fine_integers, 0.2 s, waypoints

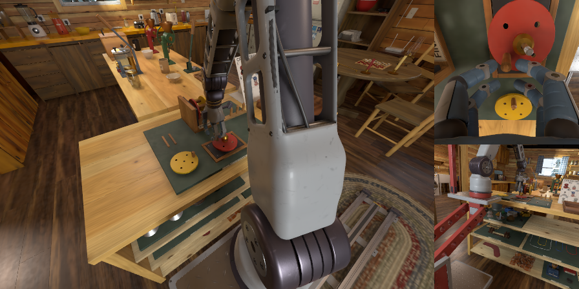R 735 -148 922, 2 0 -100, -100 0 -2, 26, tips 18 -21 147, 18 21 147, -18 19 146, -18 -19 146. Base. Head -34 44. Camera 279 144 1385, 59 -40 -70, -56 -83 0
73493,-14830,92226,-22058,22130,-262,2610,1836,-2078,14685,1842,2132,14710,-1842,1917,14621,-1842,-1884,14625,0,0,0,-5982,7747

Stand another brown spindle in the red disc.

73494,-14830,92626,-22059,22130,-263,2635,1836,-2112,14681,1842,2078,14707,-1842,2025,14657,-1842,-2020,14704,2,21,0,-5962,7751
